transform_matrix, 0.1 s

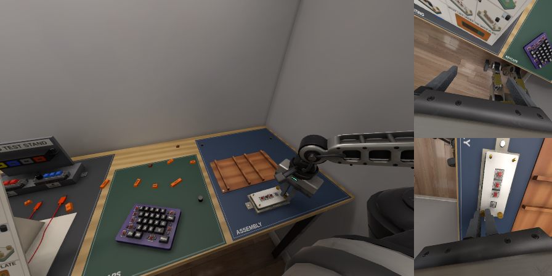R 226 -419 859, 0 0 -100, 99 13 0, 11. L 297 314 1081, 0 0 -100, 0 -100 0, 110. Base. Head -29 36. Camera 117 -42 1301, 71 -39 -58, -48 -88 0
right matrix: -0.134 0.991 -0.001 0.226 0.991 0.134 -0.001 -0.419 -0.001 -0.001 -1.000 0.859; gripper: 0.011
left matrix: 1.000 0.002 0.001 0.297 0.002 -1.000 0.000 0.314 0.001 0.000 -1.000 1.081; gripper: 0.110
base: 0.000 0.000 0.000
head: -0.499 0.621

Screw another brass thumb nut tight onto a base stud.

right matrix: 0.373 0.928 -0.001 0.227 0.928 -0.373 0.000 -0.420 -0.001 -0.001 -1.000 0.859; gripper: 0.006
head: -0.498 0.621
